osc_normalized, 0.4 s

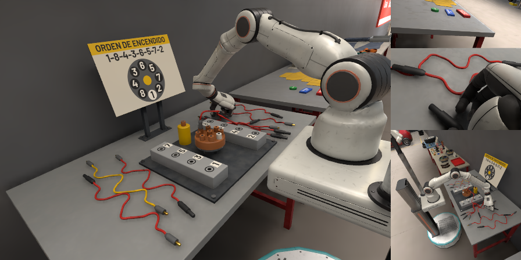R 706 -377 825, 30 -22 -93, -60 -80 0, 15, tips 24 41 154, 24 93 156, 9 62 103, -14 57 89, -31 56 80. Base. Camera -5 645 1328, 61 -67 -43, -76 -64 -7

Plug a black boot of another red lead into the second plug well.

[0.000, -0.001, 0.021, 0.000, 0.000, 0.000, 0.77, 0.000, 0.000, 0.000, 0.000, 0.000, 0.000, 0.000, -0.001, 0.007, 0.000, 0.005, 0.011, -0.001, -0.001, 0.022, 0.000, 0.000, 0.000]
